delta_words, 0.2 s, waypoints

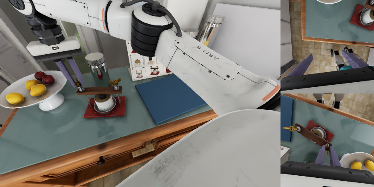R -265 273 328, 0 100 0, -89 0 -45, 19. L -376 226 17, 0 100 0, 86 0 52, 128. Base. Head -31 46. Camera 455, 0 72 69, 100 0 0

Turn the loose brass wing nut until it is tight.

R right 0 cw 38 close 8 L right 0 B500500499
